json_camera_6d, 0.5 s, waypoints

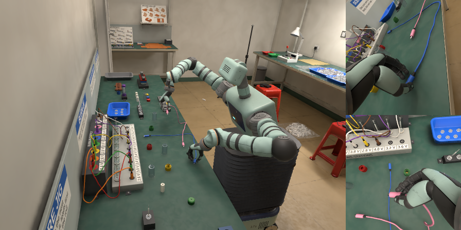R -35 -30 1400, 30 92 -27, -81 39 44, 5, tips 13 29 104, 21 47 105, 6 47 105. L 112 224 1188, -5 89 45, 82 29 -49, 18, tips 13 -25 103, 20 -57 105, 5 -54 104. Base. Camera 747, 5 -89 -45
{"right": {"position": [-0.035, -0.030, 1.400], "rotation": [-0.507, -0.086, -0.858, -0.808, 0.394, 0.438], "gripper": 0.005, "thumb": [0.013, 0.029, 0.104], "index": [0.021, 0.047, 0.105], "middle": [0.006, 0.047, 0.105]}, "left": {"position": [0.112, 0.224, 1.188], "rotation": [0.568, -0.341, 0.749, 0.821, 0.292, -0.490], "gripper": 0.018, "thumb": [0.013, -0.025, 0.103], "index": [0.020, -0.057, 0.105], "middle": [0.005, -0.054, 0.104]}, "base": [0.000, 0.000, 0.000]}

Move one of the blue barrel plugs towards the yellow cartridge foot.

{"right": {"position": [-0.035, -0.030, 1.400], "rotation": [-0.507, -0.087, -0.858, -0.808, 0.394, 0.438], "gripper": 0.000, "thumb": [0.013, 0.039, 0.100], "index": [0.020, 0.043, 0.104], "middle": [0.005, 0.041, 0.102]}, "left": {"position": [0.118, 0.115, 1.134], "rotation": [0.569, -0.341, 0.748, 0.821, 0.293, -0.491], "gripper": 0.021, "thumb": [0.013, -0.023, 0.104], "index": [0.020, -0.056, 0.105], "middle": [0.006, -0.056, 0.105]}, "base": [0.000, 0.000, 0.000]}
